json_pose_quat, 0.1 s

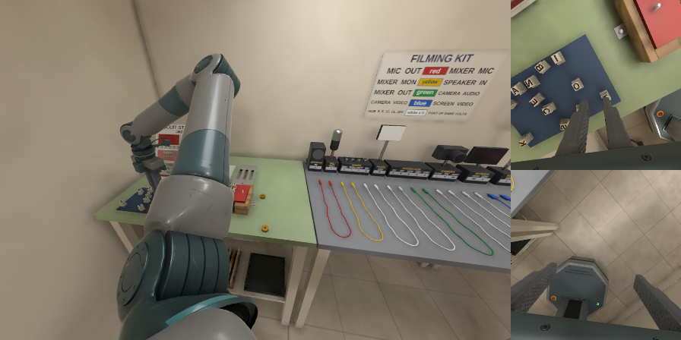R 513 -95 257, 0 0 -100, 0 -100 0, 128. L 35 760 86, 1 0 -100, 51 -86 0, 23. Base. Head 60 31. Camera 99 80 527, 43 74 -51, 86 -50 0
{"right": {"position": [0.513, -0.095, 0.257], "rotation": [0.000, -1.000, 0.000, 0.001], "gripper": 0.128}, "left": {"position": [0.035, 0.760, 0.086], "rotation": [0.002, 0.964, 0.265, 0.002], "gripper": 0.023}, "base": [0.000, 0.000, 0.000], "head": [1.045, 0.535]}

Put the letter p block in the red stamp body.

{"right": {"rotation": [0.000, -1.000, 0.000, 0.000]}, "left": {"position": [-0.003, 0.775, 0.056], "rotation": [0.000, 0.970, 0.242, -0.001]}}
